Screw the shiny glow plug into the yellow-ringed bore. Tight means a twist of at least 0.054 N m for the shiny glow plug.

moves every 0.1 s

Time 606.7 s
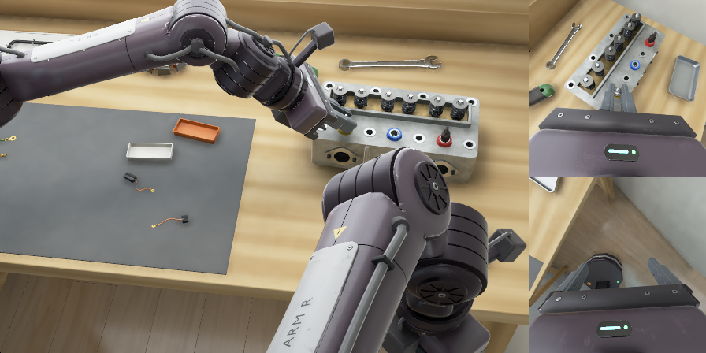C553 R528679329500600500560500420110e486601266 L520699430565574517526499403011e401655409

L498500499501515501500
L498500499501511500500
hold
L498499499500502500500
hold
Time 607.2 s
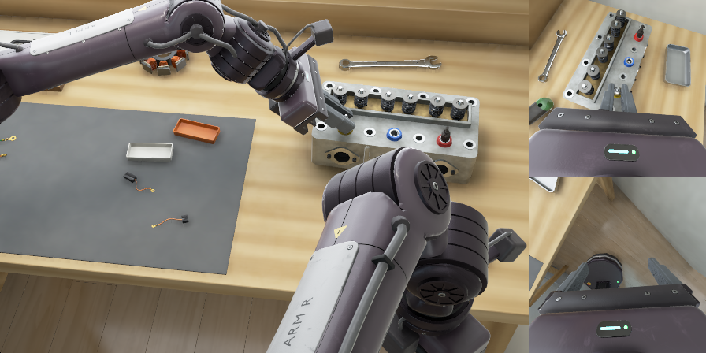C553 R528679329500600500560500420110e486601266 L520699430567574506510499400012e401654410

hold
L498499499500500500516
hold
hold
hold
L499499499
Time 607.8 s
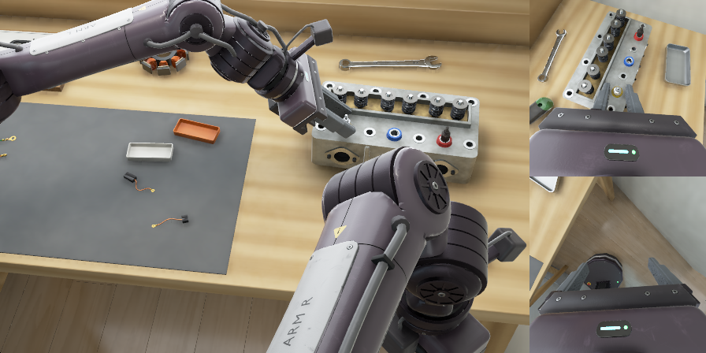C553 R528679329500600500560500420110e486601266 L520699430567574506510499400028e400654410

hold
L499495499500500500506
L498487499e506490498
L496478498e501486500
L492470496
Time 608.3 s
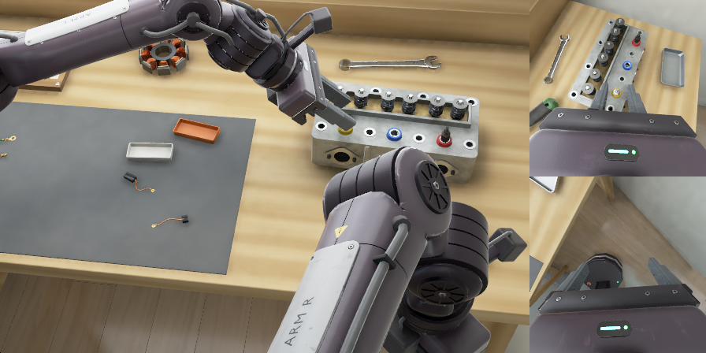C553 R528679329500600500560500420110e487600266 L519693430567574506510499400034e400651410

L487467493
L483468491
L479472489
L475476487
L476481488
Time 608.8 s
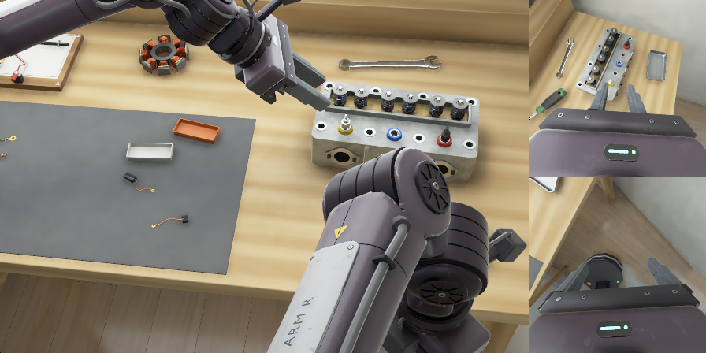C553 R528679329500600500560500420110e487600266 L510678425567574506510500400034e392647415

L481487490
L488492493
L494497496
hold
hold
hold
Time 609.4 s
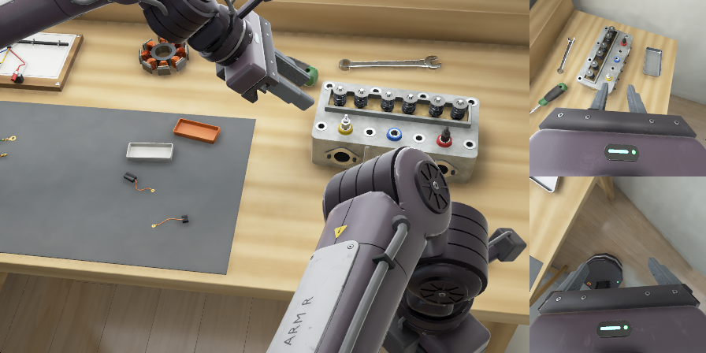C553 R528679329500600500560500420110e487600266 L505674422567574506510499400034e388647417

hold
hold
L500499499
hold
L500499499
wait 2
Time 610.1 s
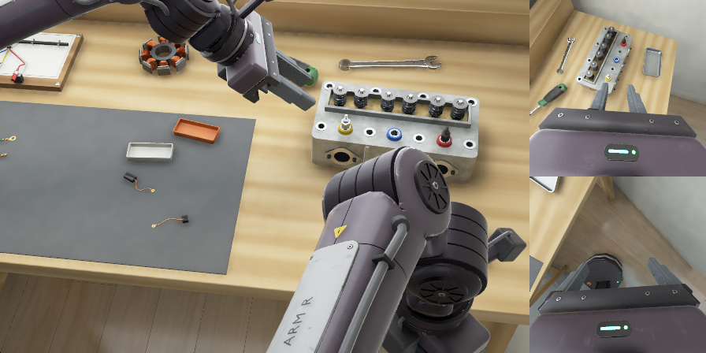C553 R528679329500600500560500420110e487600266 L505674422567574506509499400034e388646417

hold
hold
hold
hold
hold
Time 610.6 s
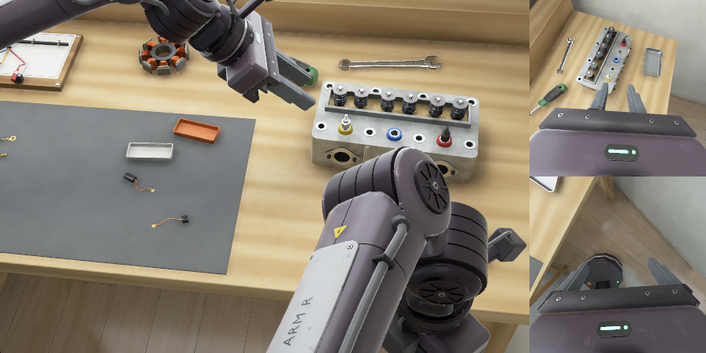C553 R528679329500600500560500420110e487600266 L505674422567574506509499400034e388646417

done
